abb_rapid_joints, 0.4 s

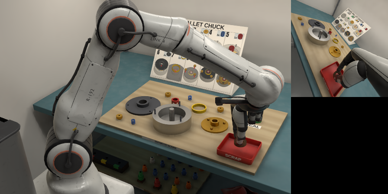R joints 49 21 104 26 67 -123, 503 -309 77, -1 1 -100, 87 50 0, 3, tips 21 49 176, 23 83 178, 9 63 89, -15 60 80, -31 60 72. Torso joints 481. Base. Camera -450 -595 776, 72 49 -49, 53 -85 -6
MoveAbsJ [49.5,20.5,104.2,26.3,67.4,-123.1], vmax, fine, tool0;
g_MoveTo 2.7;
Set_thumb [20.8,48.9,176.2];
Set_index [22.7,83.0,177.7];
Set_middle [9.5,62.8,89.3];
Set_ring [-14.5,60.2,79.6];
Set_little [-31.2,59.6,72.3];
Set_torso [481.3];
Set_base [0.0,0.0,0.0];

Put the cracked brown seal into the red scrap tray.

MoveAbsJ [49.4,20.4,104.8,27.2,66.2,-123.3], vmax, fine, tool0;
g_MoveTo 0.0;
Set_thumb [22.8,67.6,170.4];
Set_index [25.3,66.0,171.6];
Set_middle [9.4,62.8,89.1];
Set_ring [-14.9,60.6,79.5];
Set_little [-30.6,59.6,72.1];
